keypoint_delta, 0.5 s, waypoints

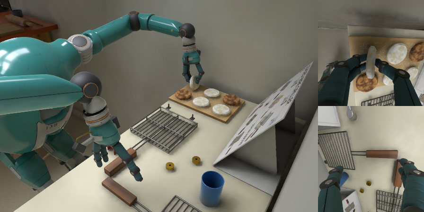R -107 494 445, 24 96 -13, -75 27 61, 126, tips 0 -75 146, 12 74 147, -12 74 147. L 173 551 1042, 20 96 -17, 75 -26 -61, 10, tips 0 15 145, 12 -12 146, -12 -12 146. Base. Camera 608, 0 56 83, 100 0 0

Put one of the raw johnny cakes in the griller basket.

R500500500t500500500i500500500m500500500 L486461507502488467516492465t500499500i500500500m500500500 B500500500
